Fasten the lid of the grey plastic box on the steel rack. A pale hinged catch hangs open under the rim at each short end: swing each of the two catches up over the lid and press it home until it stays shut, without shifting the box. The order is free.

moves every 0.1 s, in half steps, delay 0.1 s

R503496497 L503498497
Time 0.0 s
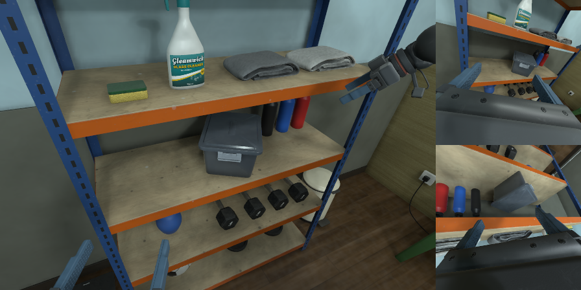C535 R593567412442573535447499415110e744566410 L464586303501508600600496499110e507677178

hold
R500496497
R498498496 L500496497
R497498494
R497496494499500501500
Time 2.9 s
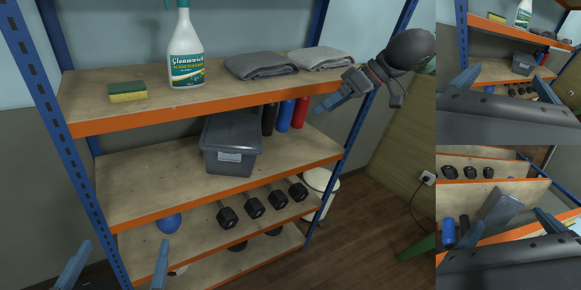C535 R571573394442579519436470429110e719557427 L464586303501508600600496499110e507676178

R481510477485508502500e461510524
R482512475483508501500e458512524
R484512477483508501500e460514523
R484512477483508501500e461520524
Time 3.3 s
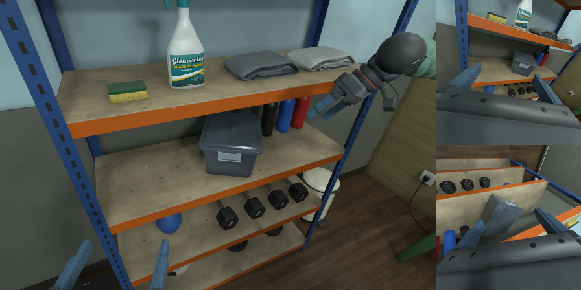C535 R566576390443581512432461438110e712558431 L464586303501508600600496499110e506676178

R485512475483508501500e464518521
R486512476483510501500e465518520
R487512479482512502500e468518517
R488514478480512501500e470522518
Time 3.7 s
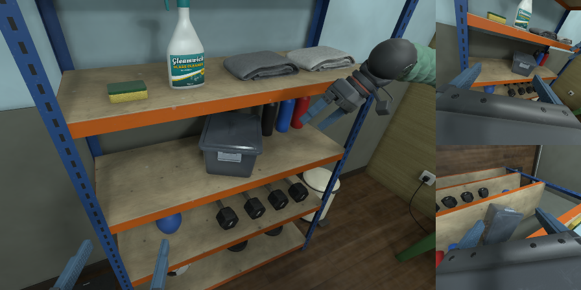C535 R563579385443582506428454449110e705562435 L464586303501508600600496499110e506676178

R489514479479510499500e469522515
R491514481479512499500e475518512
R492512482479512499500e479518511
R494512483479512499500e481520509
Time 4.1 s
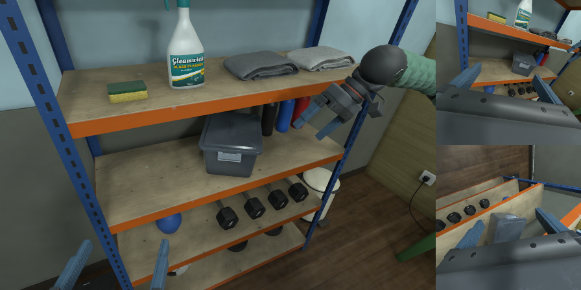C535 R560583381443582498424447464110e699569439 L464586303501508600600496499110e506676178

R495514485479514499500e482522508
R495514485480514498500e486520509
R495514487479514497500e486516506
R497514489477516498500e490522505
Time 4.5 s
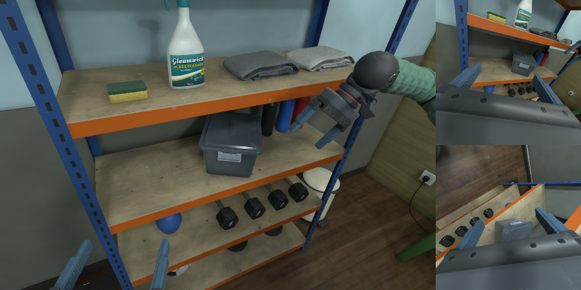C535 R558587378444582490420443483110e694577442 L464586303501508600600496499110e507676178

R498512490479516499500e493528504
R500512492479516497500e493522504
R501512493477518495500
R503514494477518495500
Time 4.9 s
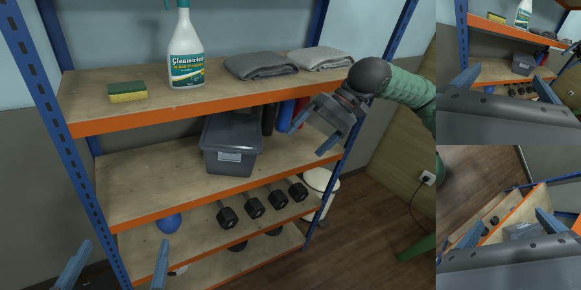C535 R557590377444581483417444503110e693584442 L464586303501508600600496499110e507676178

R504514496479518497500
R504512498479518497500
R506510500479518497500e504520498
R507512501480518495500e511514497
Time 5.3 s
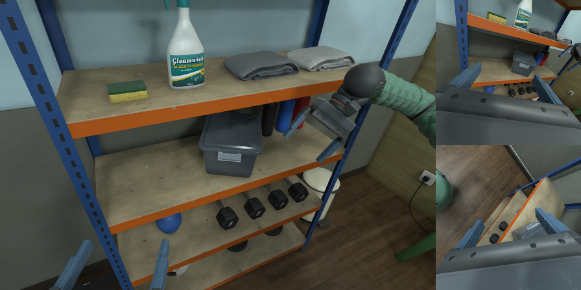C535 R558593377444580478418447521110e694591442 L464586303501508600600496499110e507676178

R509512503477520492500
R510510504476522494500
R509512505480520495500e513526495
R510512507483520495500e512510492
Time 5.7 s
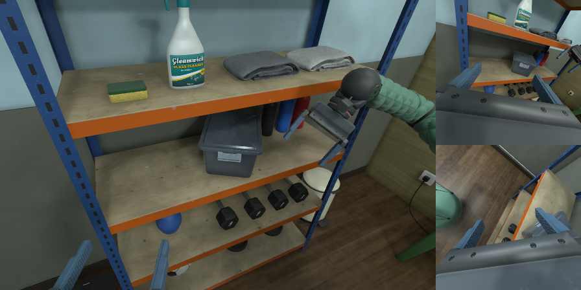C535 R559596378443578474420456541110e697598441 L464586303501508600600496499110e507676178

R510510507481520494500e517512494
R513510507481518494500e518514492
R513508509483518495500e519512491
R513508509484518493500e515512492
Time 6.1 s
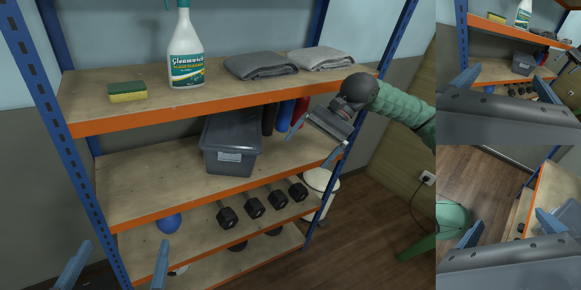C535 R562599381443577471426467559110e702604439 L464586303501508600600496499110e507676178

R513510509484520493500e518514492
R513508509484520493500e521510492
R515508511484518493500e519506491
R515506511486516495500e518502489
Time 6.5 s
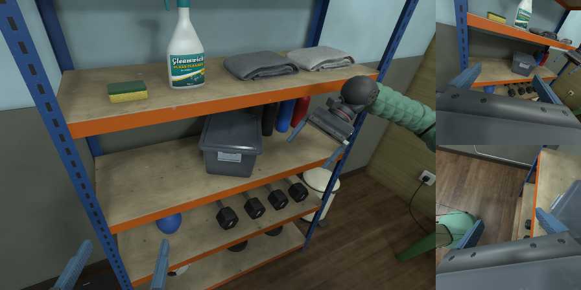C535 R564602384442576470435479573110e707607436 L464586303501508600600496499110e506676178

R515508511487518493500e517504491
R515506511487518493500e521502492
R515506511488516495500e517502491
R516506509488514495500e519500491
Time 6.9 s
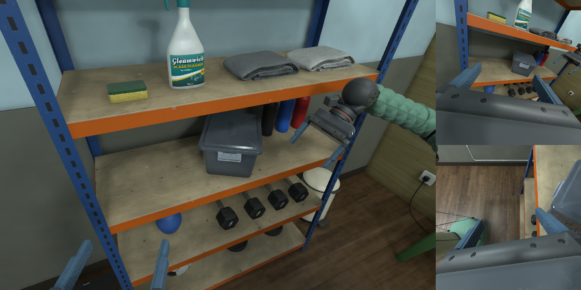C535 R567604386442575470443489581110e711609434 L464586303501508600600496499110e507676178

R516504509488516495500e519498491
R513504509488516495500e515498492
R513502509491514495500e517498494
R514504508491512495500e515494492
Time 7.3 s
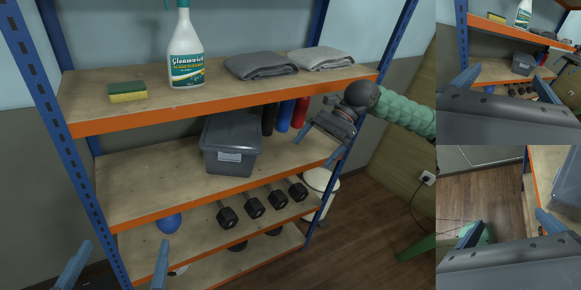C535 R570606389441575470453498588110e716610431 L464586303501508600600496499110e506676178

R514502508491512495500e517496494
R513502509493512496500e514494494
R512502508494512497500e510492493
R512500505494510497500e511494494
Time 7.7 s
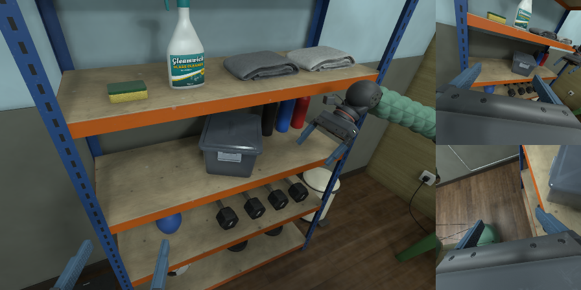C535 R573607392441575471462506592110e721610428 L464586303501508600600496499110e506676178

R512500505494510497500e508494494
R512502505494508495500e504494498
R510498504496508496500e504490498
R507500504497508497500e504490498
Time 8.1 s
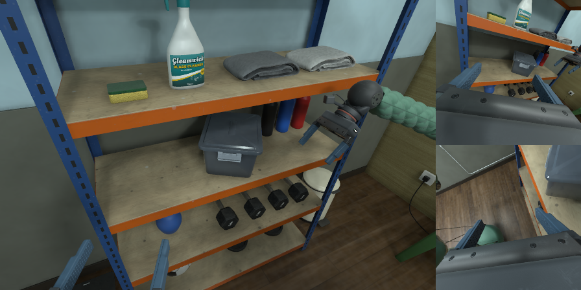C535 R575608393441576472469511594110e724610427 L464586303501508600600496499110e507676178

R509500503496506499500
R507498501496504499500
R506498503499504499500
R504498501499504499500
